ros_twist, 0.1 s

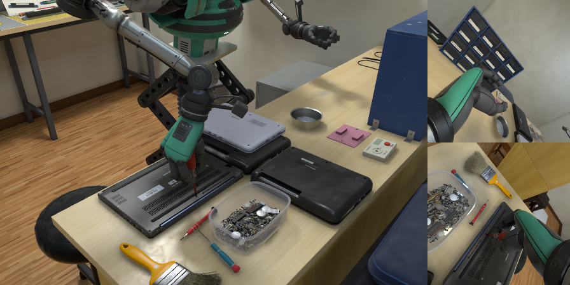R 335 -532 84, -7 29 -95, -12 -95 -28, 10, tips 16 33 124, 24 58 125, 6 56 125, -10 44 56, -22 42 50. L 363 212 207, 37 -93 -2, -93 -36 -3, 42, tips 15 -18 124, 23 -75 126, 6 -75 125, -10 -40 66, -21 -39 60. Base. Camera 765 -1092 584, -47 72 -51, 84 54 -2

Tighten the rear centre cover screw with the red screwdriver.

right_twist: {linear: {x: 0.007, y: 0.006, z: 0.000}, angular: {x: -0.03, y: 0.05, z: -0.68}}
right_gripper: {position: 0.001}
right_thumb: {thumb_x: 0.000, thumb_y: 0.000, thumb_z: 0.000}
right_index: {index_x: 0.000, index_y: 0.000, index_z: 0.000}
right_middle: {middle_x: 0.000, middle_y: 0.000, middle_z: 0.000}
right_ring: {ring_x: 0.000, ring_y: 0.000, ring_z: 0.000}
right_little: {little_x: 0.000, little_y: 0.000, little_z: 0.000}
left_twist: {linear: {x: 0.000, y: 0.000, z: 0.000}, angular: {x: 0.00, y: 0.00, z: 0.00}}
left_gripper: {position: 0.042}
left_thumb: {thumb_x: 0.000, thumb_y: 0.000, thumb_z: 0.000}
left_index: {index_x: 0.000, index_y: 0.000, index_z: 0.000}
left_middle: {middle_x: 0.000, middle_y: 0.000, middle_z: 0.000}
left_ring: {ring_x: 0.000, ring_y: 0.000, ring_z: 0.000}
left_little: {little_x: 0.000, little_y: 0.000, little_z: 0.000}
cmd_vel: {linear: {x: 0.000, y: 0.000}, angular: {z: 0.00}}
